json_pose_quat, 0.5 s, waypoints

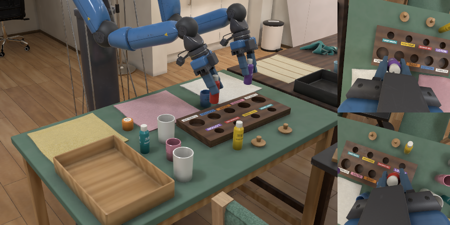R 610 80 928, 43 25 -87, 50 -87 0, 33. L 544 310 917, 42 0 -91, 0 -100 0, 34. Base. Camera 1499 -755 1458, -72 52 -46, 58 81 -1
{"right": {"position": [0.610, 0.080, 0.928], "rotation": [0.066, -0.934, -0.248, -0.249], "gripper": 0.033}, "left": {"position": [0.544, 0.310, 0.917], "rotation": [0.002, 0.977, 0.000, 0.214], "gripper": 0.034}, "base": [0.000, 0.000, 0.000]}

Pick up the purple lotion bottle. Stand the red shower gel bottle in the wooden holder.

{"right": {"position": [0.608, 0.080, 0.929], "rotation": [0.066, -0.934, -0.247, -0.250], "gripper": 0.027}, "left": {"position": [0.542, 0.310, 0.918], "rotation": [0.002, 0.977, -0.001, 0.215], "gripper": 0.028}, "base": [0.007, 0.001, 0.003]}
